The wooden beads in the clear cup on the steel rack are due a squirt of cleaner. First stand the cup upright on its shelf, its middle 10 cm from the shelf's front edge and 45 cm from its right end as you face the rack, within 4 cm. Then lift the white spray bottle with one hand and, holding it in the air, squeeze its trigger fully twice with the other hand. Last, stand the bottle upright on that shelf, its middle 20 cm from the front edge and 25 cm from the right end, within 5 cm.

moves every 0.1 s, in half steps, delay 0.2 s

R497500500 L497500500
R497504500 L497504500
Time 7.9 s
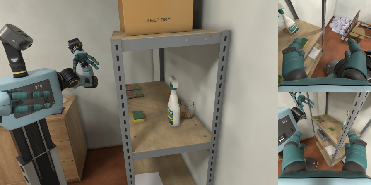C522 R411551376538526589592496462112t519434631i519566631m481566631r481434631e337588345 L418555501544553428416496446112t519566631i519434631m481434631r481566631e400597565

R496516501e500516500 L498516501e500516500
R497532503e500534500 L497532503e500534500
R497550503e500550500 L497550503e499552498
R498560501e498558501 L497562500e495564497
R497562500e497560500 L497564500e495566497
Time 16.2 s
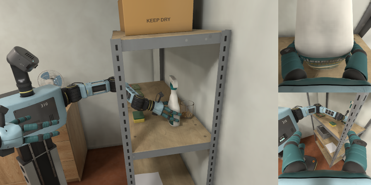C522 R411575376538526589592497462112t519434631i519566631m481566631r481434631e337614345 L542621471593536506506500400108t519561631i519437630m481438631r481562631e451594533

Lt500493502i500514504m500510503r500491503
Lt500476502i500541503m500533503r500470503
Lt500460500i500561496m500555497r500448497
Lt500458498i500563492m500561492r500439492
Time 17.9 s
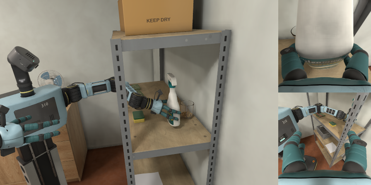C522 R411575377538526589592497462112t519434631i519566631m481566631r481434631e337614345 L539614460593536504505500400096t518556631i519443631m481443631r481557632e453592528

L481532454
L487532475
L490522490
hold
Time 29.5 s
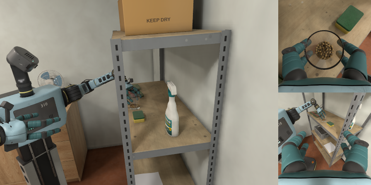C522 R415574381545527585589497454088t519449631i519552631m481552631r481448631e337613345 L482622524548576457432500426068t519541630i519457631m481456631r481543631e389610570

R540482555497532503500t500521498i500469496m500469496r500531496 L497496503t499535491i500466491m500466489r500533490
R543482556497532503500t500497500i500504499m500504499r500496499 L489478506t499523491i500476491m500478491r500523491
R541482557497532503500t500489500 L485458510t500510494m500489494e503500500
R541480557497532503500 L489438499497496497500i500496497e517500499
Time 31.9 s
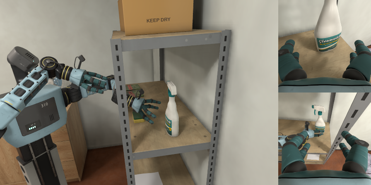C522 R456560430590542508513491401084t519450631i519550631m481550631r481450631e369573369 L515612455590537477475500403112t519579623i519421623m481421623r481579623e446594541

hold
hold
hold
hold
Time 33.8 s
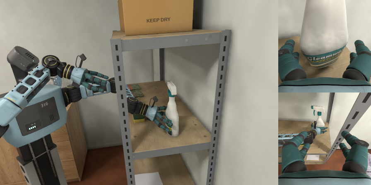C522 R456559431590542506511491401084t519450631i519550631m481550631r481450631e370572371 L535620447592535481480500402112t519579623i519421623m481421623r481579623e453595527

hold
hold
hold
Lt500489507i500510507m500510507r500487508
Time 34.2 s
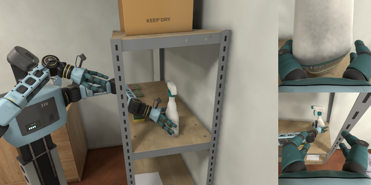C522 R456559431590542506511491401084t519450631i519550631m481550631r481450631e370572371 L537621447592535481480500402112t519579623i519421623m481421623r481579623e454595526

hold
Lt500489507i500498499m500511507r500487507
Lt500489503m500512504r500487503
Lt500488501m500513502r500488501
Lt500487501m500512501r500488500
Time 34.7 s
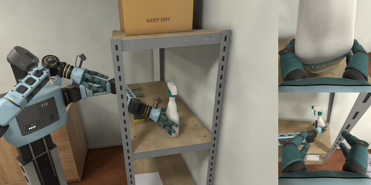C522 R456559431590542506511491401084t519450631i519550631m481550631r481450631e370572370 L537621447592535481480500402112t519567630i519425626m481431630r481566631e454595526

Lt500503500m500509500r500496500
Lt500488503i500522509m500521504r500480503
Lt500471503i500544512m500544502r500457501
Lt500457499i500558507m500560494r500439492
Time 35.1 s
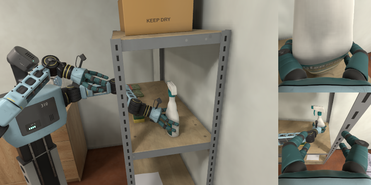C522 R456559430590542506511491401084t519450631i519550631m481550631r481450631e370572370 L537621446592535481480500402112t519559631i519421623m481440630r481558631e454595526

Lt500459498i500543503m500561492r500438490
Lt500460498i500533502
Li500528502m500559492r500440490
hold
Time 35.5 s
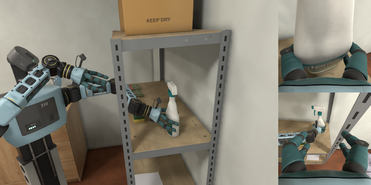C522 R456559431590542506511491401084t519450631i519550631m481550631r481450631e370572371 L537621447592534481480500402094t519557632i519447631m481444632r481556632e454595526

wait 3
Li500526502m500559492r500439490
L496498498
hold
hold
R501502507 L494478499t499460499i500525503m500560492r500438490
R507506515 L489458499
R512510524 L463446496497500500500
R511510530 L432448496496502498500i500524503
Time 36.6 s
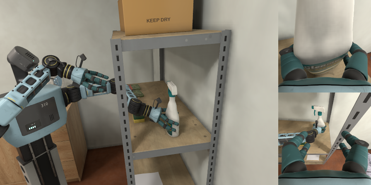C522 R457560432590543506511491401084t519450631i519550631m481550631r481450631e370572371 L537619446592535481480500402093t519556632i519447631m481444632r481556632e454595526

R511512535 L399454497496504498500
R514514540 L383458495494504499500e487490529
R520514540 L376462493494504499500e489488522
R522516539 L376466490494504499500e491486518
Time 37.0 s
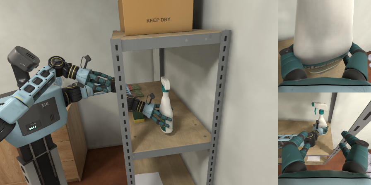C522 R460562436590543506511491401084t519450631i519550631m481550631r481450631e372572374 L526613446592534479479498402094t518556632i519446631m481444632r481556632e452594530

R522516536 L380468489494506499500i500523502m500561491
R518514535 L386470493494504499500
R514512533 L396472492496504501500
R511510530 L407474493496504501500t500459498i500524502m500562491r500437489
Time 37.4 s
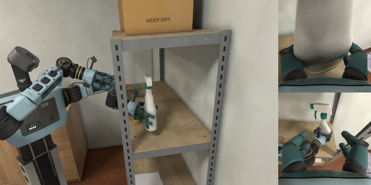C522 R465565443590543506511491401084t519450631i519550631m481550631r481450631e376573382 L504607444591532475475494403093t518556632i519447630m481444631r481556632e450592534

R510510525e509500521 L421478495
R509508521e507498518 L437482495497502500500
L458486496
hold
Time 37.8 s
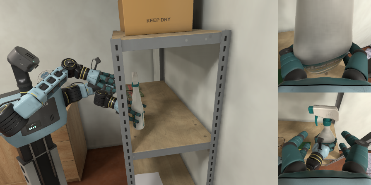C522 R467567448590543506511491401084t519450631i519550631m481550631r481450631e378572386 L491604443591531472474492404093t519556632i519447630m481444631r481556632e450591534

L489494499
hold
hold
hold
hold
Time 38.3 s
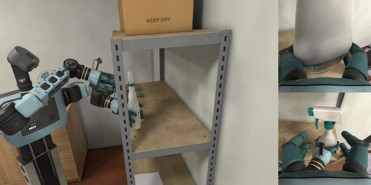C522 R468567449590543506511491401084t519450631i519550631m481550631r481450631e378572386 L489604443591531472473492404093t519556632i519447630m481444631r481556632e450590533

R493498501
L493494501
R493498501
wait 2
R513506500502498499500
R536516499503498497500 L494496499i500525502m500563490
R557524500503496497500
R564528499502496496500
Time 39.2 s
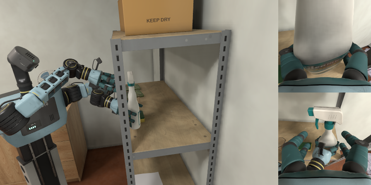C522 R468567449590542507511491401084t519450631i519550631m481550631r481450631e378572386 L489604443591531472473492404093t519556632i519447630m481444631r481556632e450590533

R557526500502496496500
R543520499
R523510499
R509504498
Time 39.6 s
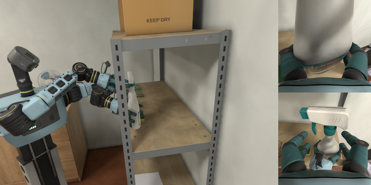C522 R480572449591541509514493401084t519450631i519550631m481550631r481450631e381577391 L489604443591531472474492404092t519556632i519447630m481444631r481556632e450590533

hold
hold
hold
Rt500505500i500494500m500494500r500506500
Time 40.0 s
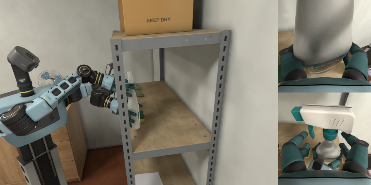C522 R482573449591541510514493401084t519450631i519550631m481550631r481450631e382577392 L488604443591531472473492404092t519556632i519447630m481444631r481556632e450590533

Rt500511500i500488500m500488500r500512500
Rt500511500i500488500m500488500r500512500 Li500526502r500436488
Rt500511500i500488500m500488500r500512500
Rt500512500i500488500m500488500r500512500
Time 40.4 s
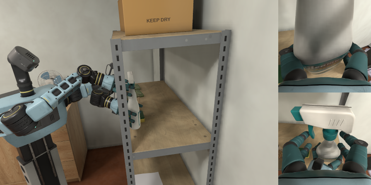C522 R483574449591541510514493401066t519459631i519541631m481541631r481459631e382577392 L489604443591531472473492404092t519556632i519447630m481444631r481556632e450590533

Rt500499500i500488500m500488500r500512500
R494498499502500499500t500501500i500499500m500499500r500501500
Rt500515497i500480495m500480495r500517495
Rt500532491i500463486m500462486r500535485
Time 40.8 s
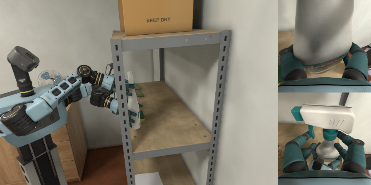C522 R483573449591541510514493401058t519460631i519534632m481534632r481470631e382577392 L489604443591531472473492404092t519556632i519447630m481444631r481556632e450590533

Rt500539486i500451475m500450475r500545475
Rt500531489i500456477r500531482 L495496497501500502500
Ri500458477m500457477r500524486
Rt501528489
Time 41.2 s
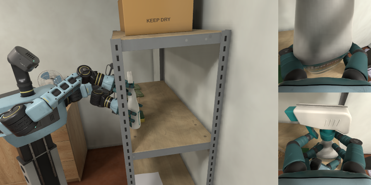C522 R483574449591541509514492401039t518471629i519526630m481527630r481489625e382577392 L489604443591530472473491404092t519556632i519447630m481444631r481556632e450590534

hold
Li500527502m499564490
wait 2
Rt500515496i500477492m500476492r500513494
Rt499500500i500499500m500501500r500501500
Rt500498500i500502500m500502500r500498500
Rt500496500i500504500m500503500r500495501
Rt501494500i500508499m500507500r500481503
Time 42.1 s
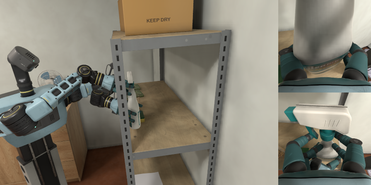C522 R483574449591541509514492401041t517470630i519527630m481528630r481489626e382577392 L489604443591530472473491404092t519556632i519447630m481444631r481556632e450591534

Rt501491501i500512500m500511501r500474505
Rt501491501i500512500m500512501r500477504
Rt501496500i500507500m500507500r500484502
Rt500502500i500501500m500501500r500491501
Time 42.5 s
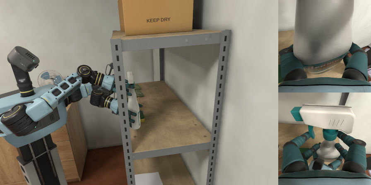C522 R482574449591540510514493401063t518459630i519538630m481538630r481474629e382577392 L489604443591531472474492404092t519556632i519447630m481444631r481556632e450590533

hold
hold
hold
Rt500506500i500493500m500493500r500506500
